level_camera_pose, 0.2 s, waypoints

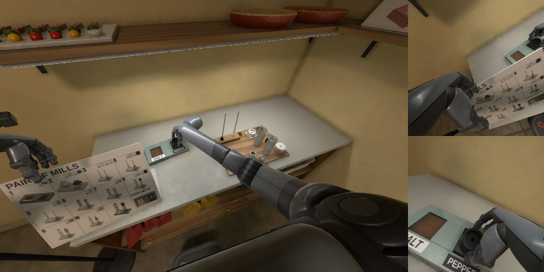R -165 621 538, -27 94 -19, -46 5 89, 31, tips 17 13 124, 26 75 125, 6 45 64, -14 42 56. L -448 339 190, 18 94 -30, 50 -35 -79, 59, tips 17 -9 124, 27 -85 125, 6 -85 125, -16 -85 121. Base. Head -16 47. Camera 677, 0 73 68, 100 0 0
R459655385473594481454505589031t500500500i500500500m500500500r500500500 L388585298518594470550465421059t500500500i500500500m500500500r500500500 B500500500 E500500

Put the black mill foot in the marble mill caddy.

R459657385472594481456505589015t502515498i499487497
